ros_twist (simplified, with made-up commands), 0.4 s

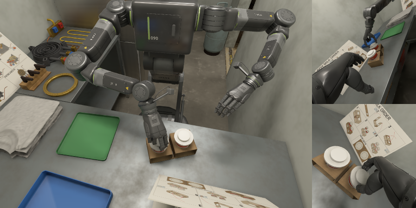R 493 42 109, 3 1 -100, 85 52 3, 57, tips 15 11 125, 24 83 126, 7 82 126, -10 40 66, -21 39 60. L 328 309 153, 29 -28 -91, -65 64 -41, 89, tips 15 5 124, 21 -99 125, 4 -99 125, -13 -99 122, -27 -96 106. Base. Camera 851 85 763, -64 -10 -76, -15 99 0

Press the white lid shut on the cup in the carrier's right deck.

right_twist: {linear: {x: 0.001, y: 0.000, z: 0.000}, angular: {x: 0.00, y: 0.00, z: 0.00}}
right_gripper: {position: 0.055}
right_thumb: {thumb_x: 0.000, thumb_y: 0.003, thumb_z: 0.000}
right_index: {index_x: 0.000, index_y: -0.003, index_z: 0.000}
right_middle: {middle_x: 0.000, middle_y: 0.000, middle_z: 0.000}
right_ring: {ring_x: 0.000, ring_y: 0.000, ring_z: 0.000}
right_little: {little_x: 0.000, little_y: 0.000, little_z: 0.000}
left_twist: {linear: {x: 0.001, y: 0.000, z: -0.001}, angular: {x: 0.00, y: 0.00, z: 0.00}}
left_gripper: {position: 0.089}
left_thumb: {thumb_x: 0.000, thumb_y: 0.000, thumb_z: 0.000}
left_index: {index_x: 0.000, index_y: 0.000, index_z: 0.000}
left_middle: {middle_x: 0.000, middle_y: 0.000, middle_z: 0.000}
left_ring: {ring_x: 0.000, ring_y: 0.000, ring_z: 0.000}
left_little: {little_x: 0.000, little_y: 0.000, little_z: 0.000}
cmd_vel: {linear: {x: 0.000, y: 0.000}, angular: {z: 0.000}}
